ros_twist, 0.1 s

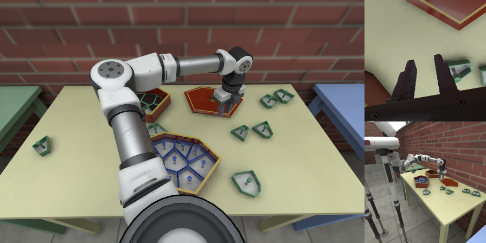R 710 -170 98, -1 0 -100, 49 -87 -1, 28. Base. Head 0 50. Camera 247 0 583, 65 0 -76, 0 -100 0

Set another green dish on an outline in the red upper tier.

twist: {linear: {x: -0.034, y: -0.227, z: -0.001}, angular: {x: -0.06, y: 0.01, z: 0.10}}
gripper: {position: 0.028}
cmd_vel: {linear: {x: 0.000, y: 0.000}, angular: {z: 0.00}}
head: {pan: 0.00, tilt: 0.00}
